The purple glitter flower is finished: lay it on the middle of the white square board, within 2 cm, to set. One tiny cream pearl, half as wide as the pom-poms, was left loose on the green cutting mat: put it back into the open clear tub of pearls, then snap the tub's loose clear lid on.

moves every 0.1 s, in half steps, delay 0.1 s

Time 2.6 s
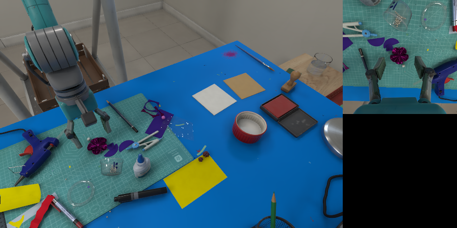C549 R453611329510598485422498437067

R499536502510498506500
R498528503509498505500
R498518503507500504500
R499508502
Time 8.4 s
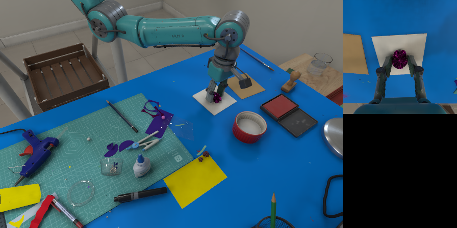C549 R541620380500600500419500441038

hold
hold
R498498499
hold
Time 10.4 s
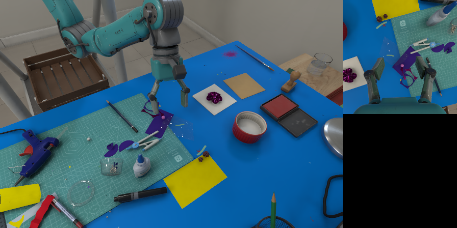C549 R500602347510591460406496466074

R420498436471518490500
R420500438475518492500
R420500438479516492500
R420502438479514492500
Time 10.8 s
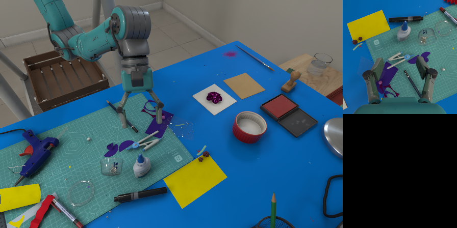C549 R483602333509582443402497480075

R426504441481512493500
R439504454484510495500
R456502469488508497500
R477500484492504498500
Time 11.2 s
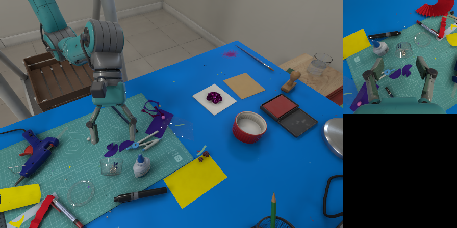C549 R468603322508574433401500488075

hold
hold
hold
R499522495
R501542487
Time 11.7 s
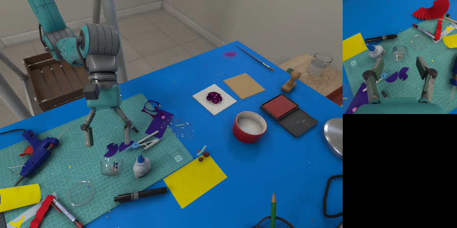C549 R466603320508572431401500489075

R500542484499498502500
R500534484
R501528482
R500522484
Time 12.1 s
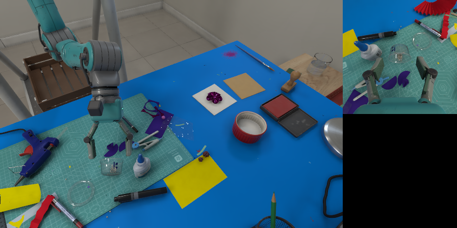C549 R467613316508572431401499489075

R501512491
hold
hold
R499496502500500500481
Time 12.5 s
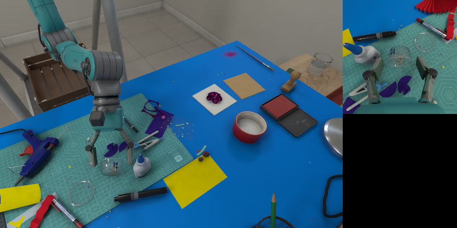C549 R467616314508572431401499489075

hold
hold
hold
hold
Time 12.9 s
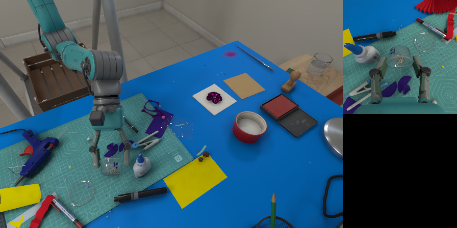C549 R467616314507572431401499489058

hold
R499498502500500500497
hold
hold
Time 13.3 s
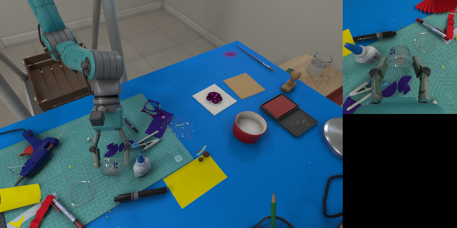C549 R467616314507572431401499489058

R496490502509500501500
R496482502520500502500
R496484502527500502500
R495490504533500503500
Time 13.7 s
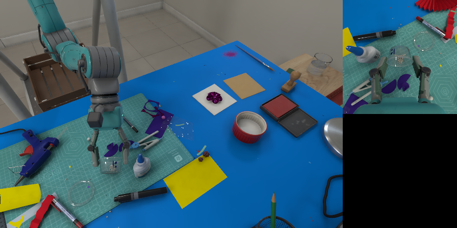C549 R467614314507578438401500488058

R495492504535500504500
R495492504536500505500
R495494504536500505500
R495496504536500503500
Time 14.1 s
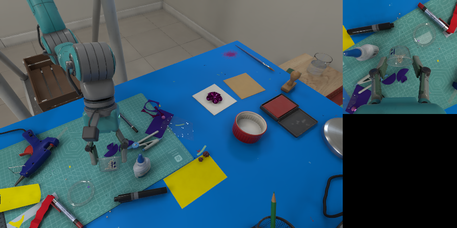C549 R466613315504592461401499488058

R495498504536500503500
R495498504536500505500
R495498504532500505500
R496498502528500503500
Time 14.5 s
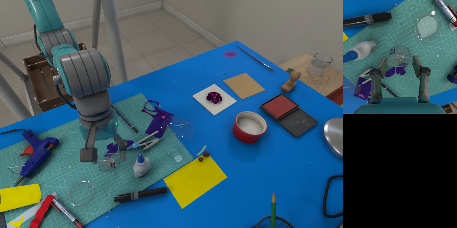C549 R465613316501599487401500488058

R498500499520500502500
R498502492511502502500
R498504487
R500506484
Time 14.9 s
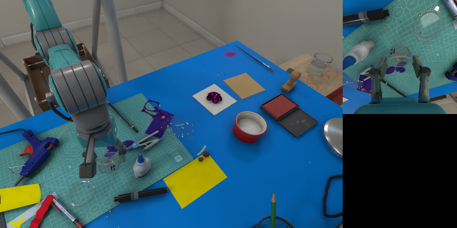C549 R465614315500600500401500489058

R501510482
R500510484
R501506491
hold
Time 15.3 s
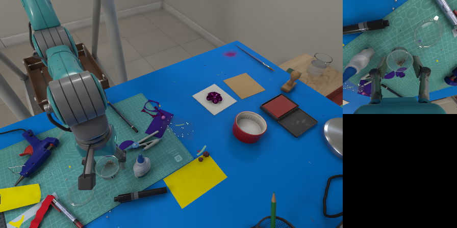C549 R465616311500600500401500489058

R499500502
hold
R499500502500500500516
hold
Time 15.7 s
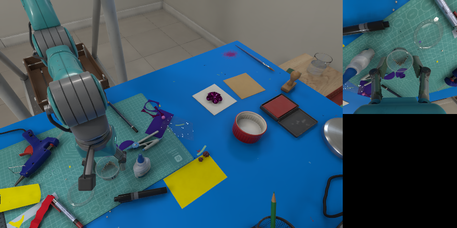C549 R465616311500600500401500489058

hold
hold
hold
hold
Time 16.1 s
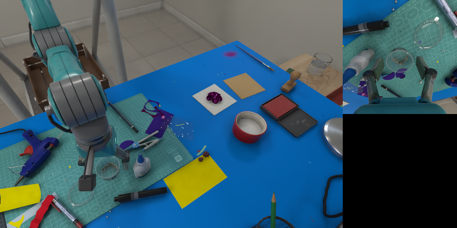C549 R465616311500600500401500489074

hold
hold
hold
R496472500495498497500
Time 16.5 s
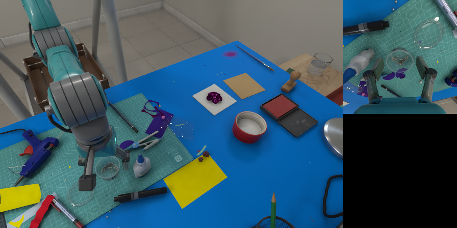C549 R465616311500600500401500489074

R485450498490498494480
R453458488487498495500
R424478480490494497460
R411492477494494499460
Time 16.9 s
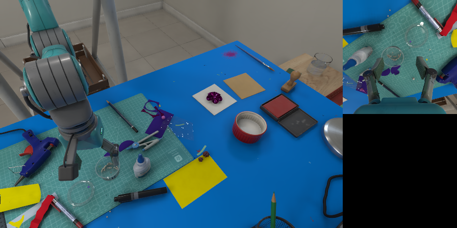C549 R458609309503600492401502487074

R413502478497494501460
R429508483499494502460
R451508489499496502464
R475504495
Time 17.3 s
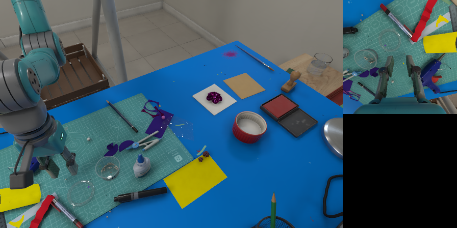C549 R441610305504599491402502482021

R493500500
hold
hold
R499518502508500502500
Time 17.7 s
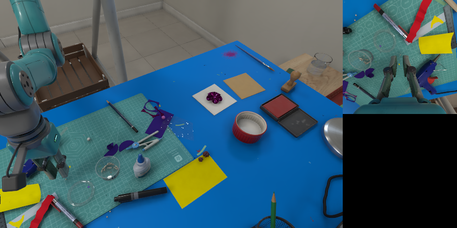C549 R439610304503599491402502482014

R498536503513500505500
R498538503511500504500
R501530503508500502500
R499522502
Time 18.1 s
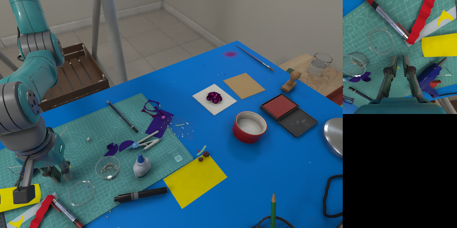C549 R439618304500600499402500482014

R499514502
hold
R499506502500500500493
R499506502500500500493
R499506502500500500493
hold
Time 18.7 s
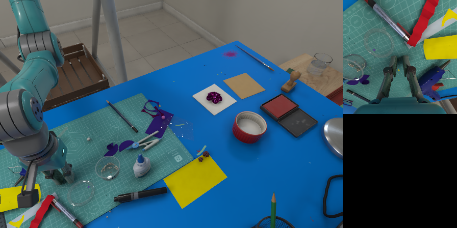C549 R439620304500600500402500482014

hold
R499504502500500500494
hold
hold
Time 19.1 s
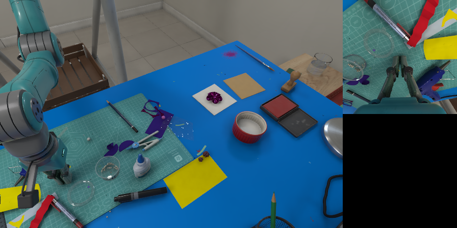C549 R439620304500600500402500482003

hold
R498504503
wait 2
R501476503494500499500
R509450505489500496500
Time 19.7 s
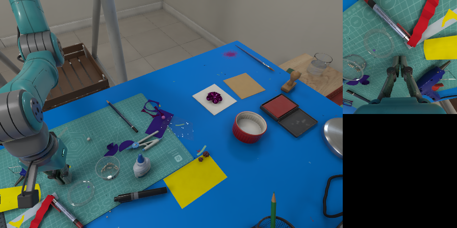C549 R439620304500600500402500482002

R536442510487500495500
R567452517489500496500
R588472520
R592490522502500501500
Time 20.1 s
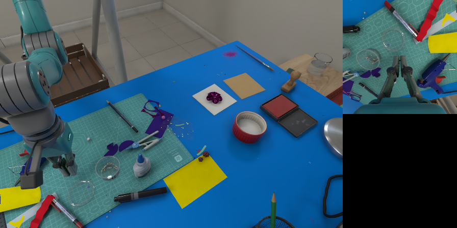C549 R447610306503600491402502482002

R575498519507500504500
R554498516507500504500
R527498509
R507496504
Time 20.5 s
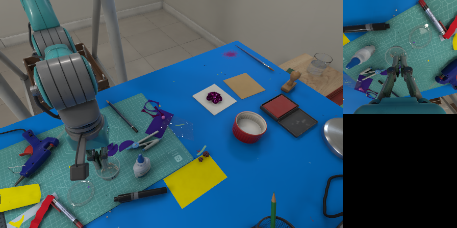C549 R464609310500600494402499482002

hold
hold
R500516500
R500532500
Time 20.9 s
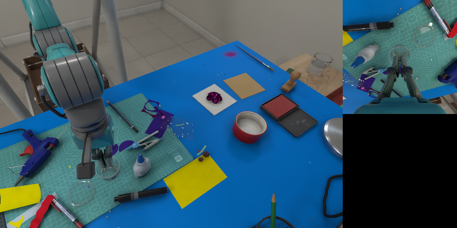C549 R465609310501600494402500482002

R499536502
R497530501
R497516501
R499502502
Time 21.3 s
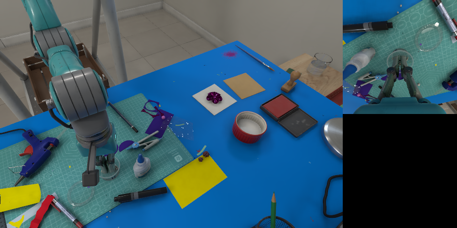C549 R465616310501600494402499482002

hold
hold
R499498502501500498514
R499498502501500498506
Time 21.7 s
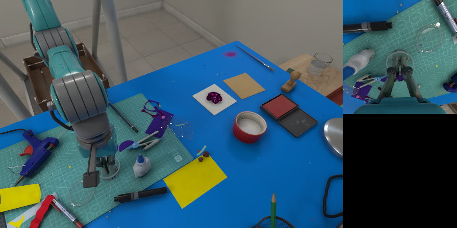C549 R465617310501600494402500482002

hold
hold
hold
hold
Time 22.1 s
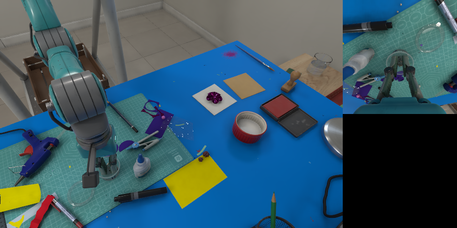C549 R465617310501600495402500482011

hold
hold
R500474500
R497454498500502500500
R486456489500508500500
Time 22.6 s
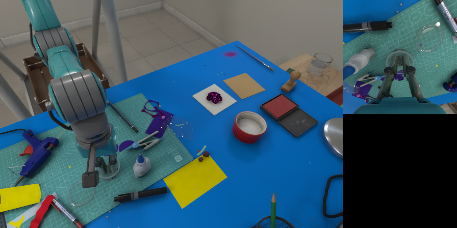C549 R465615310501600495402500482011

R474470477502516501540
R464482467502524501540
R459494459502530501540
R457500458500530500540
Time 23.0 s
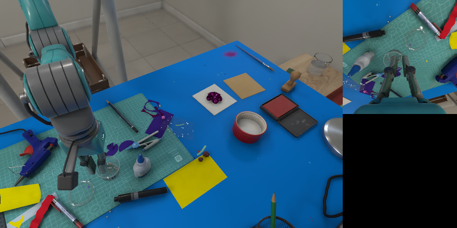C549 R460608305500600495400500494014

R460500462500526500540
R468502472500520500528
R478502482500514500500
R489498491500508500500
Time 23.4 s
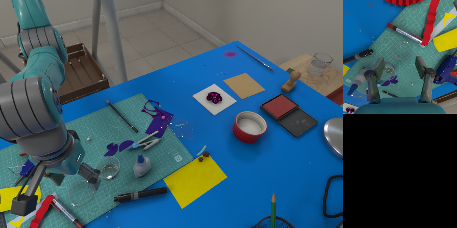C549 R452609297499600496401500513074

hold
R499498502
hold
R499502502500500500497
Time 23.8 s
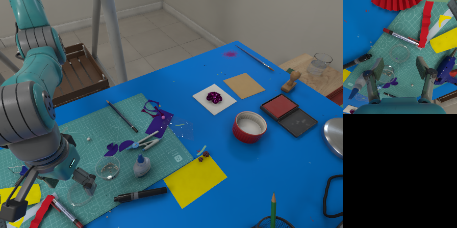C549 R450609296499600497401500517074

R501522503500500500497
R501542505
R501544505
R501536503
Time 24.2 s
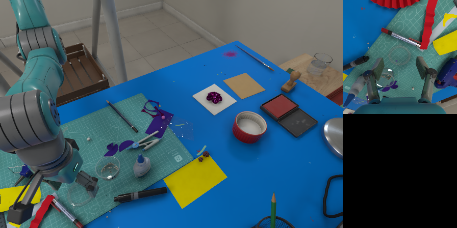C549 R451615296499600497401500517074

R499524502
R499514502
hold
hold
